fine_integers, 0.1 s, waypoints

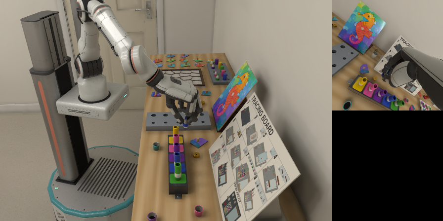R 630 -334 178, 12 3 -99, 94 32 12, 5, tips 22 53 176, 34 77 178, 8 81 178, -14 61 79, -32 60 72. Base. Camera 833 -1225 766, -25 82 -52, 96 28 -2
62987,-33376,17759,17827,24880,1373,489,2165,5319,17639,3361,7748,17813,824,8128,17786,-1421,6115,7910,-3151,5954,7234,0,0,0

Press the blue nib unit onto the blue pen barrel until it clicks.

62949,-41141,16854,17613,24980,1245,0,2259,6110,17406,3272,7395,17677,901,7579,17603,-1462,6079,7897,-3097,5955,7254,-34,15,0
